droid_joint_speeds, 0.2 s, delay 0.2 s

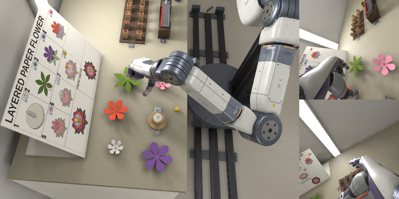R joints 104 33 -82 136 -123 91 -17, 457 0 261, 37 70 -61, 77 -60 -22, 96, tips 15 -12 123, 21 106 124, 4 106 125, -13 107 122, -28 104 102. L joints 7 58 12 118 75 -79 -40, 483 374 93, 29 18 -94, -57 82 -1, 45, tips 15 -6 125, 15 -88 126, 6 -44 74, -10 -40 66, -22 -39 59. Torso joints 629. Camera 446 832 856, 0 -46 -89, -100 -7 4

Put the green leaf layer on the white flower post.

[0.00, 0.00, 0.00, 0.00, 0.00, 0.00, 0.00, 0.00, 0.000, 0.000, 0.000, 0.000, 0.000, 0.000, 0.000, 0.000, 0.000, 0.000, 0.000, 0.000, 0.000, 0.000, 0.000, 0.40, -0.22, -0.51, -0.07, -0.40, -0.03, 0.30, 0.53, 0.000, 0.000, 0.000, 0.000, 0.000, 0.000, 0.000, 0.000, 0.000, 0.000, 0.000, 0.000, 0.000, 0.000, 0.000, 0.000]
